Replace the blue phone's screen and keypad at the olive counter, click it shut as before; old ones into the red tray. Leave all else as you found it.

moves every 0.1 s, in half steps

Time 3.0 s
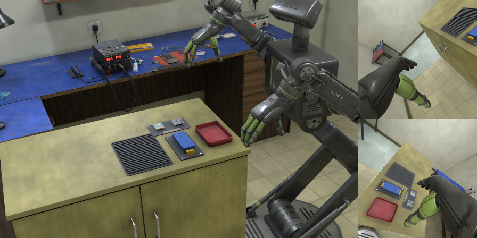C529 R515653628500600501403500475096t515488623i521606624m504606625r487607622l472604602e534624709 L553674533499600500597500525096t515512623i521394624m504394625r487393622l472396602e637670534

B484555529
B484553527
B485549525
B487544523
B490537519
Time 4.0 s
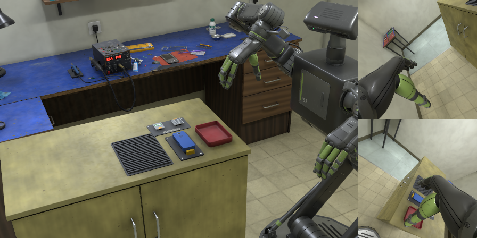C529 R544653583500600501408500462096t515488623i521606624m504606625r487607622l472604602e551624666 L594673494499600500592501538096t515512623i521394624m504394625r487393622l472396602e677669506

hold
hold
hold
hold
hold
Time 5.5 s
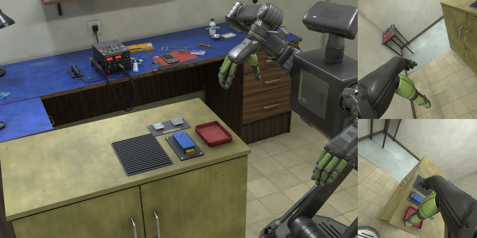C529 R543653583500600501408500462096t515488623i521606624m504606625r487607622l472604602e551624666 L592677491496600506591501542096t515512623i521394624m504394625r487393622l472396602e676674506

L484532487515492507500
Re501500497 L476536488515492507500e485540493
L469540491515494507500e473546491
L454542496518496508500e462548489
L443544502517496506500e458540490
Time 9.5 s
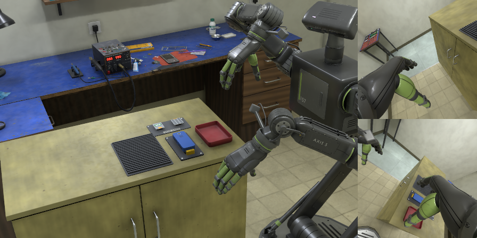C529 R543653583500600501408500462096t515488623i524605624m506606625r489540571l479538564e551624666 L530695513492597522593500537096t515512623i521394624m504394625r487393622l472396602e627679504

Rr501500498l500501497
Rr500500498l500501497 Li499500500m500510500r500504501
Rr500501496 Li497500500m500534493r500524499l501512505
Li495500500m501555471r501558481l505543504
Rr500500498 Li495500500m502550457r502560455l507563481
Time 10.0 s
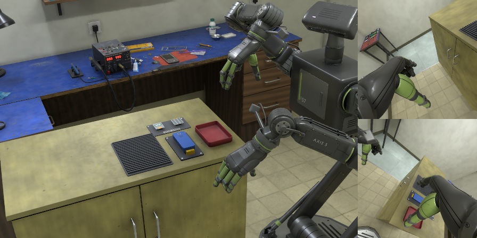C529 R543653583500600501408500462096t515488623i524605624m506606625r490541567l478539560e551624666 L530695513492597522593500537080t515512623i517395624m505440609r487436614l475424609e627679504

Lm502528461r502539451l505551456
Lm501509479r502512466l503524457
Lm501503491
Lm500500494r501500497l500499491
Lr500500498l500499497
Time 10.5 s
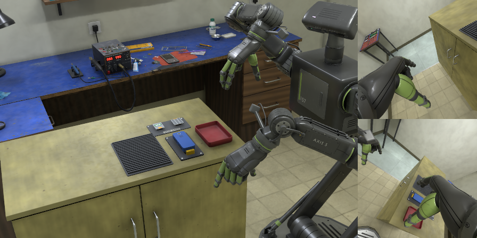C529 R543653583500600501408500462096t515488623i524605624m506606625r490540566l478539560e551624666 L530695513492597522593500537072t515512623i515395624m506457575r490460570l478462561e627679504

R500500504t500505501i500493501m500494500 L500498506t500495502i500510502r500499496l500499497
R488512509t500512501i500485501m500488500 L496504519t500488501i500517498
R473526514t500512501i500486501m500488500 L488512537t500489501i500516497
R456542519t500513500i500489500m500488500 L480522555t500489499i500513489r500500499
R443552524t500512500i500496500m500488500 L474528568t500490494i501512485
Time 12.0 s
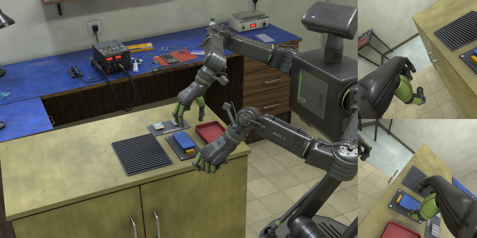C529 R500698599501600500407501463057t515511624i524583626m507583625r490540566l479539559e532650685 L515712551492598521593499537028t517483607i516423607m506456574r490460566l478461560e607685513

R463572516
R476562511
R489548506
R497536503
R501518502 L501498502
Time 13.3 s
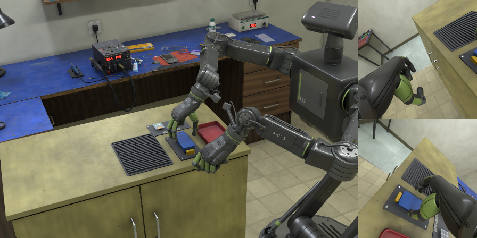C529 R495713601500600500407500463058t515511624i524583626m507583625r490540566l479539559e530659687 L515712551492597521593500537028t517483607i516423607m506456574r490460567l478461560e607685513

hold
hold
R505514502
R507530502
R505534502
R503526501
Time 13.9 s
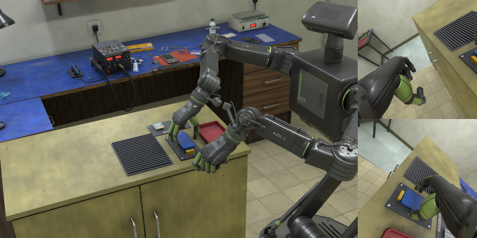C529 R496718601500600500407500463058t515511624i524583626m507583625r490540566l479539559e529661687 L515712551492597521593500537028t517483607i516423607m506456574r490460567l478461560e607685513

R503520501
R503514501
R503510501
R501506502
R501502502
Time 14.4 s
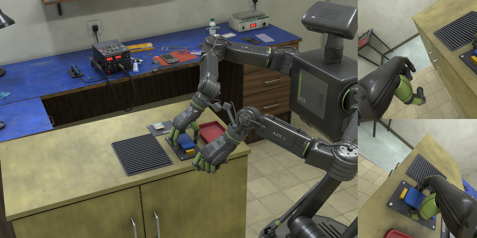C529 R496722601500600500407500462058t515511624i524583626m507583625r490540566l479539559e529663687 L515712551492597521593500537028t517483607i516423607m506456574r490460567l478461560e607685513

hold
hold
Rt500507500i500494500m500494500
Rt500513500i500488500m500488500
Rm500488500
Rt500503500i500499500m500499500
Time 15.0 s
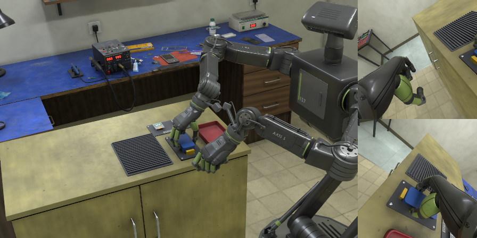C529 R496722601500600500407500463044t515517625i524576626m507576626r490540566l479539559e529663687 L515712551492597521593500537028t517483607i516423607m506456574r490460567l478461560e607685513

Rt501516497i499495499m499495498r500500498l500500498
Rt502530492i498488497m499488496r500500497
Rt503536488i498483496m499484494l501500497
Rt503534489r500500497
Rt503537488i499480495m500481494r500500497l501501497
Rr500500497
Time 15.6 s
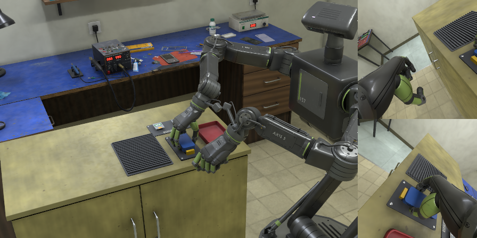C529 R496722601500600500407500462042t515519624i523576625m506576625r490540562l479539556e529663687 L515712551492597521593500537028t517483607i516423607m506456574r490460567l478461560e607685513

Rr500500497l500500498
Rr500500497l500500498
R503494501
R503488501
R503484501r499501498l500501498
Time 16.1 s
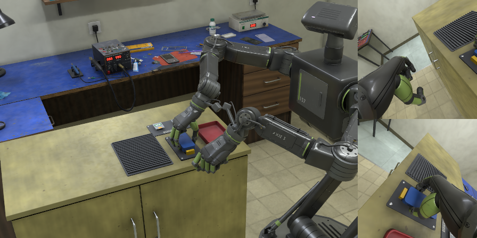C529 R496722601501600500407501463042t515519624i524575625m507575625r491540558l479540553e529663687 L515712551492597521593500537028t517483607i516423607m506456574r490460567l478461560e607685513

R503480501
R503476501
R503484503t503537488i498482496r500502499l500501499
hold
hold
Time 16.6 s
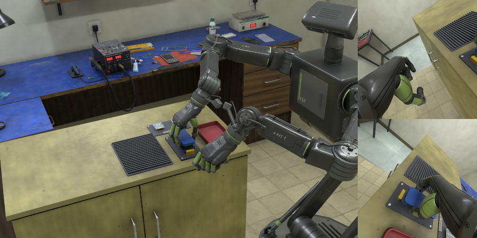C529 R496718601500600500407500463042t515519625i524575625m507575625r490542556l478541551e529662687 L515712551492597521593500537028t517483607i516423607m506456574r490460567l478461560e607685513

hold
hold
R498486501t503534490i498484497m499484495r500501499
R490474502t503529492i499486497m499486496
R467474502t502525494i499488498m499488497
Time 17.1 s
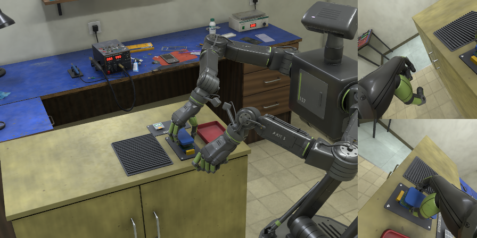C529 R495716601500600500407500462042t515518625i523575625m507575625r490543556l478542551e529661687 L515712551492597521593500537028t517483607i516423607m506456574r490460567l478461560e607685513

R444482504t502523495i499489498m499489497
R419490505t502521495i499490498m500490497
R403496505t502519496i499491499
R407504503m500491498
R420514504t501517497
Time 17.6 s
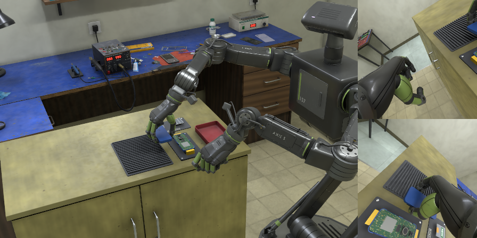C529 R473715602501600500407501462043t516518624i524576626m507576625r490543556l478542551e528664681 L515712551492597521593500537028t517483607i516423607m506456574r490460567l478461560e607685513

R446522503i499491499
R469524503m499491498
R487522501t500517497i500492499m500492498 L503496501
R496518501
R501514502t500516497
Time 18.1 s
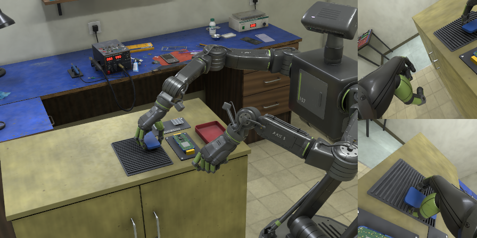C529 R465721602501600500407501462043t515518624i524576626m507576626r490543556l478542551e528669677 L515712551492597521593500537028t517483607i516423607m506456574r490460567l478461560e607685513

R501510502
R503504501t501516497
hold
hold
hold
Rt501508499i499496499m500496499
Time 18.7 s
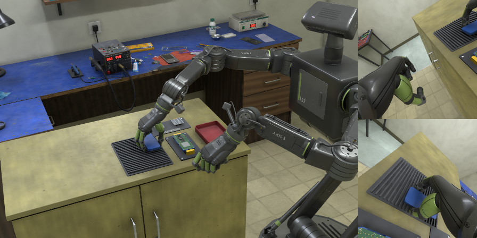C529 R465722602500600500407500462043t515518624i524576626m507576626r490543556l478542551e528669677 L515712551492597521593500537028t517483607i516423607m506456574r490460567l478461560e607685513

Rt499500500i500499500m500499500
Rt500498500i500502500m500502500
Rt500496500i500505500m500505500
Rt500491500i500511500m500511500r500499502l500499501
Ri500509500m500511500r500498506l501498505
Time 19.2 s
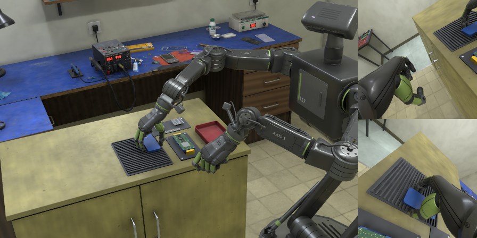C529 R465722602500600500407500462053t515513625i524581626m507581625r490543556l478541551e528669677 L515712551492597521593500537028t517483607i516423607m506456574r490460567l478461560e607685513

Rt500495500i500505500m499510500r500499504l500499504
Rr500497504l501498504
R503492501r500499505l500499504
R503480501l501499504
R502466506i500499500m500497500l500501503 L499498509
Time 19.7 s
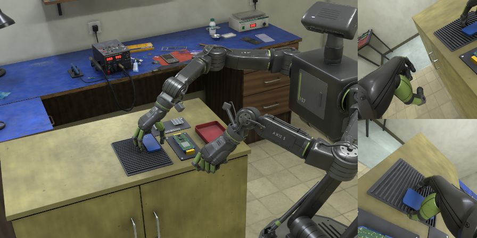C529 R465720602500600500407500462066t515508625i524586626m506590625r490540564l479539558e528669677 L515712551492597521593500537028t517483607i516423607m506456574r490460567l478461560e607685513

R504456516m500496500r500500502l500500502 L494496524
R506456538m500496500l500500501e503474531 L486494542
R508464567 L479492557
R509478591 L475492574
R513490602 L468492589
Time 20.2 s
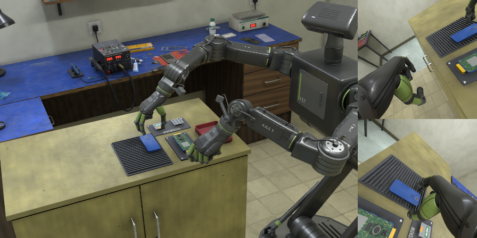C529 R466712617500600500407500463063t515508625i524585626m506586626r490540566l478539560e529663690 L510711565492597521593499537028t517483607i516423607m506456574r490460567l478461560e599684518

R514496604 L462492598e438488558
R513500602 L462492598
R512498600 L464490597499500503500
R512498600 L466492596
R513498596 L464492597
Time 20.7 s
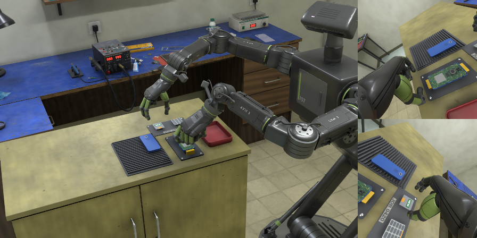C529 R469712642500600500407500462063t515508625i524585626m506586626r490540566l478539560e536665715 L500710589492598521593500537028t517483607i516423607m506456574r490460567l478461560e582681536

R512500589 L464496597e453486584
R510498577 L469506587
R510498560 L475518569
R507498536 L484528547
R505498513 L492532524
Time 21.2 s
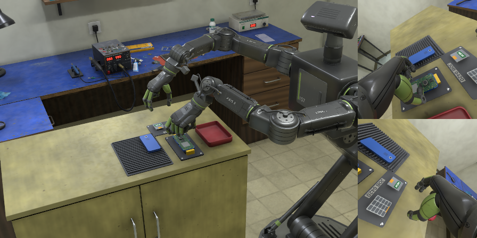C529 R471712661501600500407500462063t515508625i524585626m506586626r490540566l478539560e543668728 L492714611492598521593500537028t517483607i516423607m506456575r490460567l478461560e573681555

R503496501 L498526507
hold
R502496499501502502500 L504500499
hold
hold
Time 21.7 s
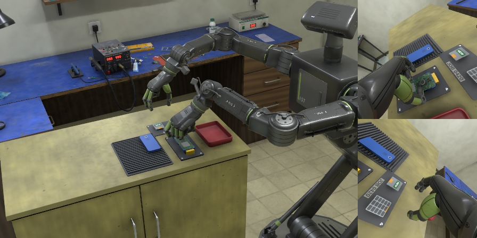C529 R471712661500600500407500463063t515508625i524585626m506586626r490540566l478539560e543668728 L491717611492597521593500537028t517483607i516423607m506456575r490460567l478461560e573683556

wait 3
R505498496 L505498496
hold
L503498497
hold
hold
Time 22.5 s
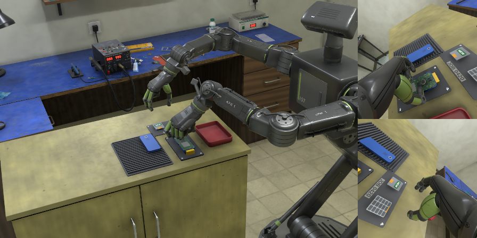C529 R471712661500600500407500463063t515508625i524585626m506586626r490540566l478539560e543668728 L491717611492597521593500537028t517483607i516423607m506456575r490460567l478461560e573683555

L507508502501502502500
L510520505503504501500
L510524503
L506518500
R502496499 L504512500
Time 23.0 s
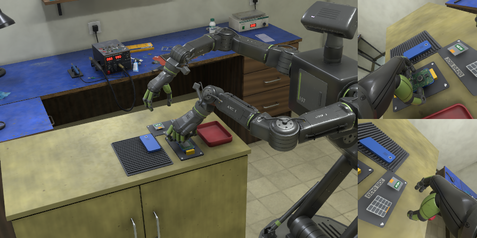C529 R471712661500600500407500463063t515508625i524585626m506586626r490540566l478539560e543668728 L493722611492597522593500536028t517483607i516423607m506456575r490460567l478461560e574686554

L502508499
hold
hold
hold
Lt500495500i500505500
hold
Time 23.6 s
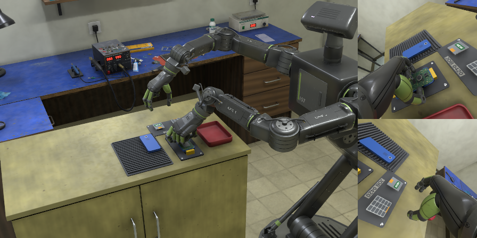C529 R471712661500600500407500463063t515508625i524585626m506586626r490540566l478539560e543668728 L492723611492597522593500536027t517482607i516424607m506456574r490460567l478461560e574687554

Lt500495500i500505500
Lt500502500i500502500
Lt500499499m500500499r500500499l501500499
Lt500497499i501504499m500500497r500500497l501500497
hold
Lt500496499i501505499m500500497r500500497
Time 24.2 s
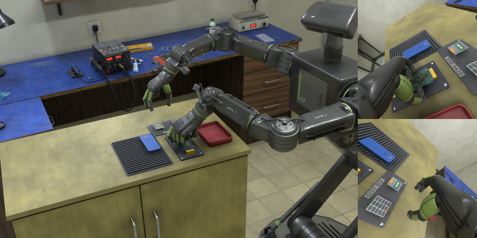C529 R471712661500600500407500463063t515508625i524585626m506586626r490540566l478539560e543668728 L492723611492597522593500536024t517481607i517427608m506456572r490460564l479461558e574687554

Lt500495498m500500497r500500497l500500498
L504500499t500493498i501507498m500500497r500500497l500500498
L504502499m500500497r500500497l501499498
L504504499m500500497r500500497l501499498
hold
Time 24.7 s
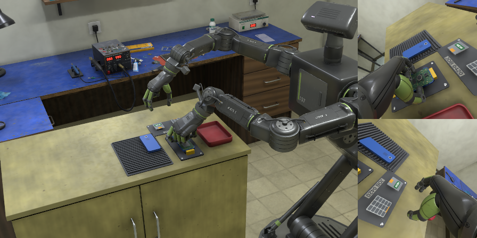C529 R471712661500600500407500463063t515508625i524585626m506586626r490540566l478539560e543668728 L493723611491597522593500536024t517480607i517427608m506456567r490460560l479460554e574687554

L502504499500500500500m500500497r500499497l500500498
hold
Lm500500497l500499498
hold
Ri499501500m500499500 Lm500499498r499499499l500499499
Rt500496500i498506500m500488496
Rt500488500i495514500m499467479
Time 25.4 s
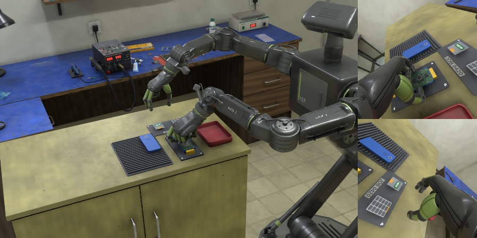C529 R471712661500600500407500463063t515506625i523589626m506579623r490540566l478539560e543668728 L492723611491597522593500536024t517480607i517427608m506455563r490458557l478459552e574687554

Rt500483499i494517499m500461461 Lr500499499l500499499
Rt500484498i493514497m501472456
Ri496507498
hold
Rm500500495
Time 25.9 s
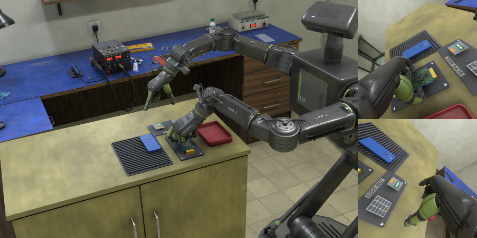C529 R471712661500600500407500463072t515488623i516606624m506544576r490540566l478539560e543668728 L492723611491597522593500536024t517480607i517427608m506455563r490458556l478458551e574687554

Rm500500498
Rt500515501i499488502 L504502499r500499500
Rt500517500 L502496499t500494498i501506498
Rt500515497i500487501 L503488501t500495499
Rt500510491i500489492 L503482501
R504496499t501512484i500489489 L504472499e498480501
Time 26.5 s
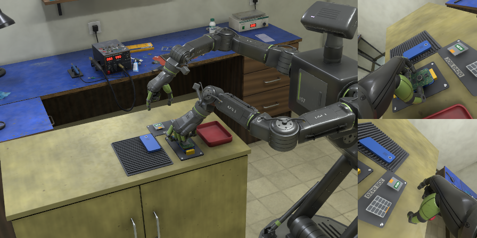C529 R471712661500600500407500463045t515506621i515589625m506544574r490540566l478539560e543668728 L492721612492597522593500536024t517480607i517427608m506455563r490457556l478458551e574686554

Rt501511486i501488483 L504466499
Rt501511490i501490488 L509464484m500500501l500501501
Rt500503496i501492493 L517466461i500505499
R507498491t500504499i500497498 L526472434
R512498476t499500500 L534482414r500501501
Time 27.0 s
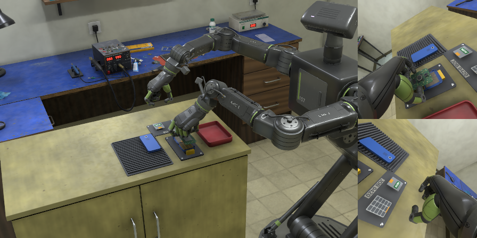C529 R471712661500600500407500463025t516519606i516574607m506544574r490540566l478539560e543668728 L495713604491597522593501536024t517480607i516427608m506455564r490457556l478459551e576682547

R519498459t500503500i500497499m500500497r500501498l500501498 L540490402e544504419
R524498446t500499500i500499500m500500499r500501500l501500500 L541496399i501505498e547500422
R531500430t500502500i500496500m500500498r500500499l501500499 L542498401
R539500417t500499500i500499500m500500502r500500501l500500501e477482457 L540498402
R542498407500498500500t500502499i500497499m500500499r500500499l500500499 L540496402
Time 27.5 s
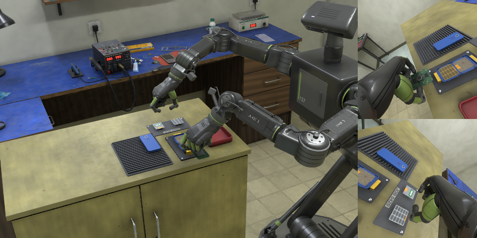C529 R478713645500600500407500463022t516521606i517571607m506544573r490540565l479539559e539666721 L505712578491597522593501536024t517480607i517427608m506455564r490458557l478459552e590684526

R542498403t501500500i500502500m500500502r500500501l500500501 L540498402
R542504403m500500501 L537500407
R543506405 L533498419
R538512415 L527498436
R533520430 L521498454
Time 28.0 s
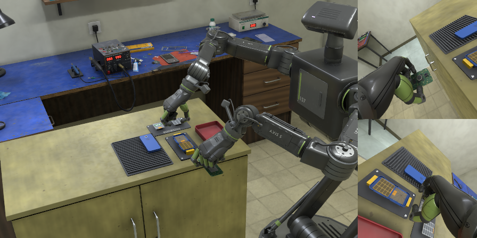C529 R488715620500600501407500462022t517521606i517573607m506544574r490540566l479539560e532663703 L514712555491597522593501536024t517480607i517427608m506455564r490458557l478459552e605686514

R523526453 L513498472
R512530476499500498500
R505524492 L502498499
Le498494501
hold
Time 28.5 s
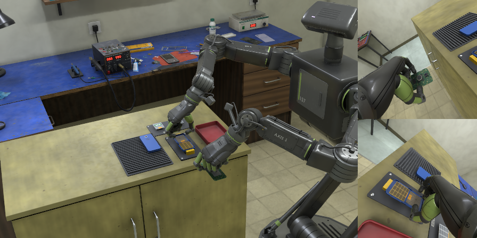C529 R491721612501600500407501463022t517521606i517573607m506544574r490540566l479539560e530665697 L515713551491597522593501536024t517480607i517427608m506455564r490458557l478459552e608686512

hold
hold
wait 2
R499498503 L501498504
hold
L501498504
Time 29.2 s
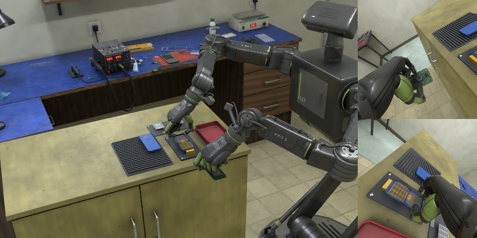C529 R491721613501600500407501462022t517521606i517573607m506544574r490540566l479539560e530665697 L515713551491597522593501536024t517480607i517427608m506455564r490458557l478459552e608685512

R503498501
hold
R503500501
R503506501
R505514502
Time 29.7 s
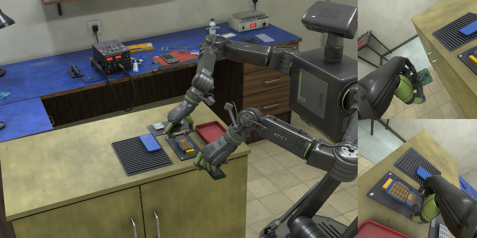C529 R491722613501600500407501462022t517521606i517573607m506544574r490540566l479539560e530665698 L515713552491597522593501536024t517480607i517427608m506455564r490458557l478459552e608685512

R503514503
R503512501
R503508501
R503506501
hold
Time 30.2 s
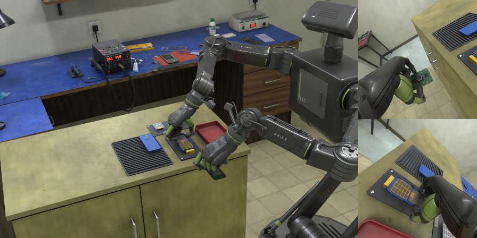C529 R492725613501600500407501462022t517521606i517573607m506544574r490540566l479539560e530667698 L515713552491597522593501536024t517480607i517427608m506455564r490458557l478459552e608685512

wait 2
Rt500505500i500496500
hold
Ri500496500
Rt500498500i500499500
Rt500501499i500497499m500500499r500500499l500500499
